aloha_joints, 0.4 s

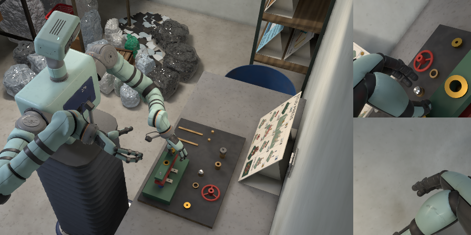R joints 82 88 -35 123 -136 82 -64, 465 -222 661, 65 71 -28, 71 -69 -9, 81, tips 13 -10 103, 18 89 104, 3 90 105. L joints 28 28 -37 116 51 -112 84, 438 114 166, -1 1 -100, -100 7 1, 36, tips 17 -20 104, 20 -68 105, 5 -68 106. Torso joints 409. Base. Camera 892 -830 1608, -29 60 -75, 90 45 1
[0.496, 0.489, -0.644, 2.027, 0.888, -1.948, 1.462, 0.44, 0.017, -0.020, 0.104, 0.020, -0.068, 0.105, 0.005, -0.068, 0.106, 1.436, 1.539, -0.613, 2.147, -2.377, 1.424, -1.118, 1.00, 0.013, -0.010, 0.103, 0.018, 0.089, 0.104, 0.003, 0.090, 0.105, 0.409, 0.000, 0.000, 0.000]

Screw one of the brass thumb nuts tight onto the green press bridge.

[0.440, 0.493, -0.627, 2.086, 0.865, -2.017, 1.539, 0.57, 0.014, -0.010, 0.105, 0.020, -0.068, 0.105, 0.005, -0.068, 0.106, 1.433, 1.535, -0.616, 2.140, -2.379, 1.419, -1.120, 1.00, 0.013, -0.010, 0.103, 0.018, 0.089, 0.104, 0.003, 0.090, 0.105, 0.409, 0.000, 0.000, 0.000]
